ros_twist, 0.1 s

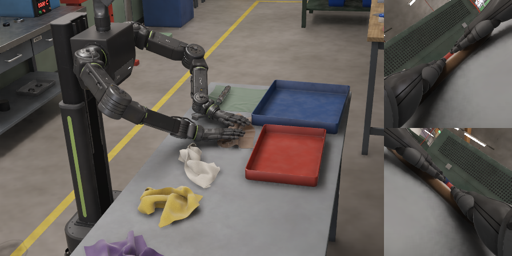R 618 -178 793, 49 22 -85, 81 26 53, 25, tips 42 88 62, 22 122 80, 3 129 86, -15 121 82, -34 105 70. L 619 -73 793, 49 -23 -84, -80 27 -53, 25, tips 44 -87 63, 23 -120 81, 4 -129 86, -15 -122 82, -34 -103 72. Base. Camera 1103 -1980 1757, -30 86 -43, 95 30 -5

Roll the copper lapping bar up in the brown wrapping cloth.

right_twist: {linear: {x: 0.000, y: -0.002, z: 0.007}, angular: {x: 0.00, y: 0.00, z: 0.00}}
right_gripper: {position: 0.025}
right_thumb: {thumb_x: 0.000, thumb_y: 0.000, thumb_z: 0.000}
right_index: {index_x: 0.000, index_y: 0.000, index_z: 0.000}
right_middle: {middle_x: 0.000, middle_y: 0.000, middle_z: 0.000}
right_ring: {ring_x: 0.000, ring_y: 0.000, ring_z: 0.000}
right_little: {little_x: 0.000, little_y: 0.000, little_z: 0.000}
left_twist: {linear: {x: 0.002, y: -0.003, z: 0.006}, angular: {x: 0.00, y: 0.00, z: 0.00}}
left_gripper: {position: 0.025}
left_thumb: {thumb_x: 0.000, thumb_y: 0.000, thumb_z: 0.000}
left_index: {index_x: 0.000, index_y: 0.000, index_z: 0.000}
left_middle: {middle_x: 0.000, middle_y: 0.000, middle_z: 0.000}
left_ring: {ring_x: 0.000, ring_y: 0.000, ring_z: 0.000}
left_little: {little_x: 0.000, little_y: 0.000, little_z: 0.000}
cmd_vel: {linear: {x: 0.000, y: 0.000}, angular: {z: 0.00}}
